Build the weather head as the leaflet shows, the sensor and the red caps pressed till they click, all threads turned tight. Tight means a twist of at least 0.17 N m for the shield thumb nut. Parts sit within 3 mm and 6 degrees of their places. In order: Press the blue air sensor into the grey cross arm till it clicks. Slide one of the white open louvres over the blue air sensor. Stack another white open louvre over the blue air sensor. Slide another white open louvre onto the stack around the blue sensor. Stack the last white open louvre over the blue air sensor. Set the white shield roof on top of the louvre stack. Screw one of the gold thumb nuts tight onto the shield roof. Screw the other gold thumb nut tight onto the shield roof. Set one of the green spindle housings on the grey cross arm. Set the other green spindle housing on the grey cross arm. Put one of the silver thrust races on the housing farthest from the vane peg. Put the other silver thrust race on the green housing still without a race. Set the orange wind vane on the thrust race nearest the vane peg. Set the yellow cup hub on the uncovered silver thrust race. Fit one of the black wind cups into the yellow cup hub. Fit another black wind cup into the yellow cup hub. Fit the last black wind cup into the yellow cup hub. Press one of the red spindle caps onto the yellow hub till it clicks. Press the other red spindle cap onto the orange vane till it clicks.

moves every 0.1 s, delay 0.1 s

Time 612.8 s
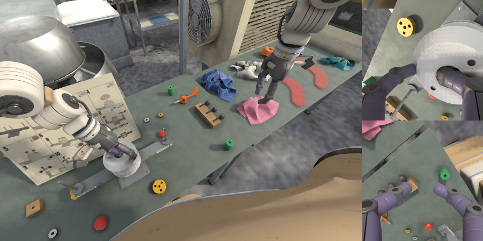C554 R567586342500600500491500400028t500477646i500522646e609505311 L458613294539592493412539526014t500516644i500485645e393530263

L499505498
hold
hold
hold
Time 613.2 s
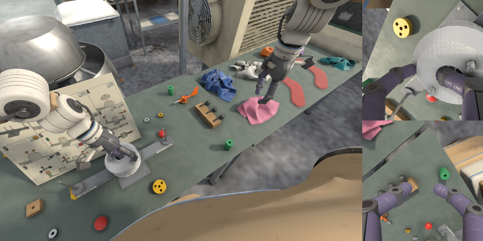C554 R567586342500600500491500400028t500477646i500522646e609505311 L458616294539592493412539526014t500516644i500485645e393532263

Lt500495498i500506498
Lt500499500i500501500
Lt500502500i500498500
Lt500504500i500496500
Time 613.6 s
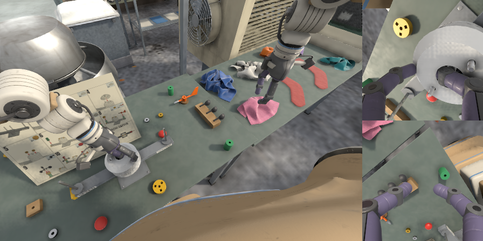C554 R567586342500600500491500400028t500477646i500522646e609505311 L458616294539592494412539526015t500516644i500485645e393532263

Lt500507500i500493500
Lt500509501i500490501
Lt500510502i500492502
Lt500510502i500496501
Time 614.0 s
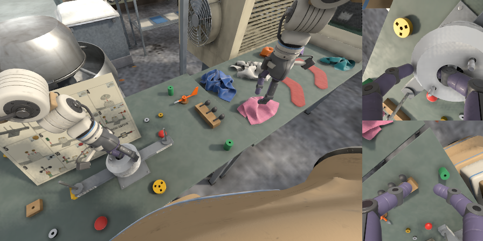C554 R567586342500600500491500400028t500477646i500522646e609505311 L458615295539592494412539526025t500521644i500479645e393532263

L498499499t500511502i500499501
L497499499t500511502
L494498500t500511502
L492496501t500511503
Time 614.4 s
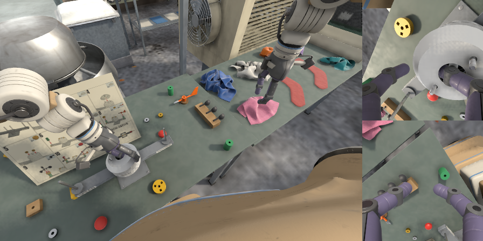C554 R567586342500600500491500400028t500477646i500522646e608505311 L458615295539592494412539526033t500524644i500474646e393532263

L491495501t500512503
L490495501
L489494501t500512502
L489493501t500512502
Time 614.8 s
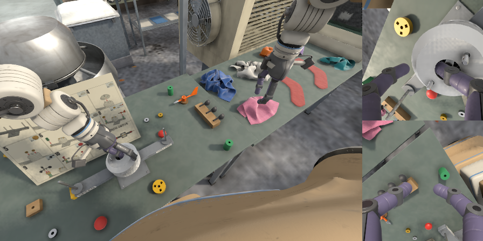C554 R566586342500600500491500400028t500477646i500522646e608505311 L456613295540592494412540526033t500525645i500474647e391531262

L491490501t500512502
L494484500t500503501
L493478498t500500501
L490473494500500502500t500494499
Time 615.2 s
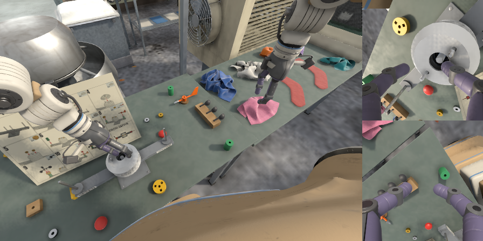C554 R567586342500600500491500400028t500477646i500522646e609505311 L452609296539592494412539526044t500535647i500474647e391528260

L477476487501499504500t500493499
L458485478501499506500t500494498e478484475
L446492473501499508500e474484468
L441494470501498509500
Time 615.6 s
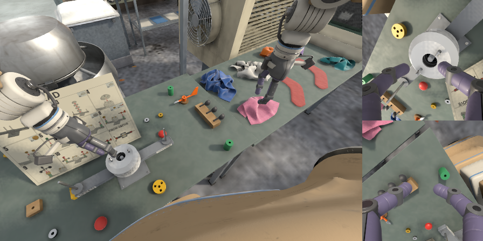C554 R567586342500600500491500400028t500477646i500522646e609505310 L442600291534594495409534525037t500528647i500474647e384521253

L440495469500498510500
L442497470500499509500e481490464
L441502470500499510500e482491462
L443509470501499510500e485500465
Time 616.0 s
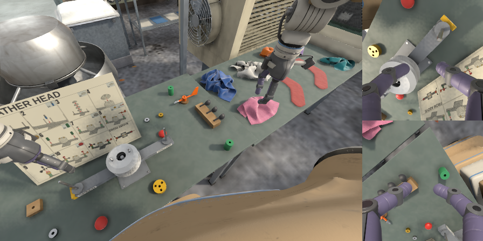C554 R567586342500600500491500400028t500477646i500522646e609505311 L417598278522598497405522523035t500527646i500474647e374516236

L445518471501499509500e486508467
L446525473501499509500
L450527475501498508500
L458525478501499507500
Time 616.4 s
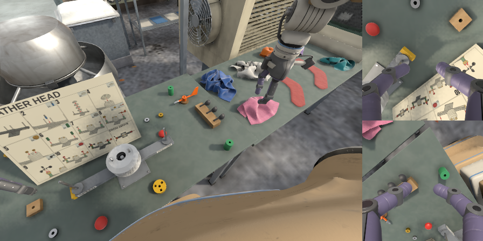C554 R567586342500600500491500400028t500477646i500522646e609505311 L393606266509600499403509522035t500527646i500474647e368519220

L468520482500499507500
L476514487500499505500
L486507492500500503500
L495502496500500502500
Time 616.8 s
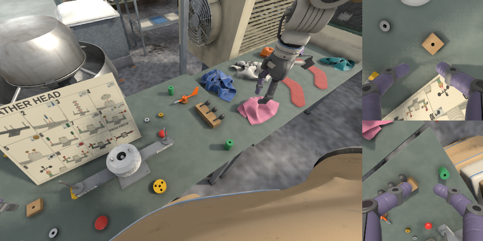C554 R567586342500600500491500400028t500477646i500522646e609505311 L379615259502600500402502520035t500527646i500474647e365525211

hold
hold
hold
hold
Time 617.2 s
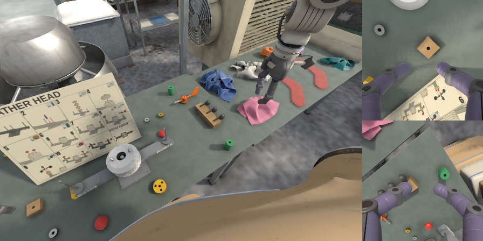C554 R567586342500600500491500400028t500477646i500522646e609505311 L377615258500600500402500520035t500527646i500474647e365525210

hold
L501499501
hold
hold
hold
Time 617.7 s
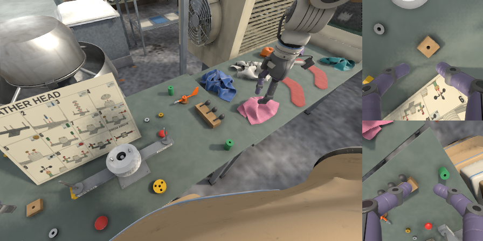C554 R567586342500600500491500400028t500477646i500522646e609505311 L377616258500600500402500520035t500527646i500474647e365525211

B496502499
B486507500
L501498497 B472513501
B460519502
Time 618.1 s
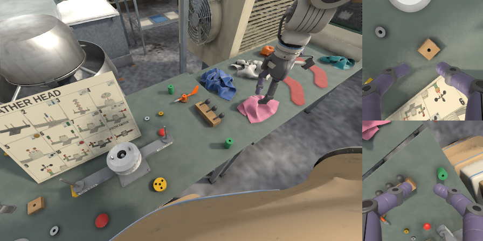C554 R567586341500600500491500400028t500477646i500522646e609505310 L377615257500600499402500520035t500527646i500474647e365525210

B452522502
L499499497 B451523502
B456520502
L500500504500500500500 B466516502
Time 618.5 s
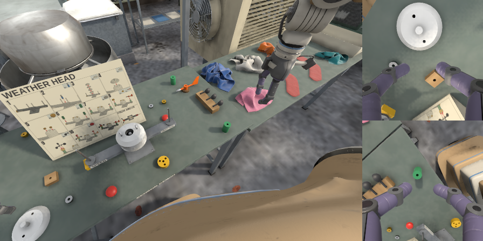C554 R567585342500600501491501400028t500477646i500522646e610505314 L378615258500600500402500520035t500527646i500474647e365525214

B482509501
hold
hold
L501498501
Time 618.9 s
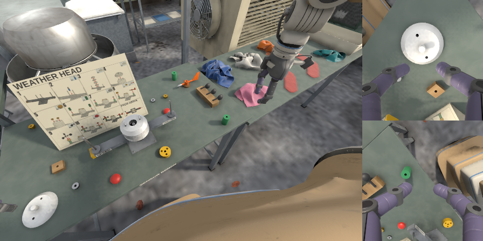C554 R567586343500600500491500400028t500477646i500522646e609505312 L377616259500600500402500520035t500527646i500474647e365525212

hold
hold
hold
hold
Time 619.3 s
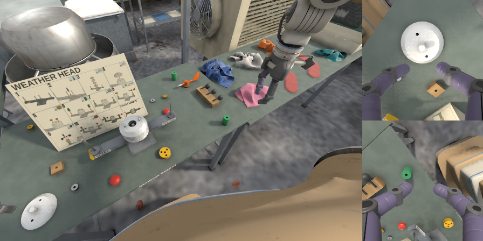C554 R567586342500600500491500400028t500477646i500522646e609505311 L377615258500600500402500520035t500527646i500474647e365525211

hold
hold
hold
L500515498
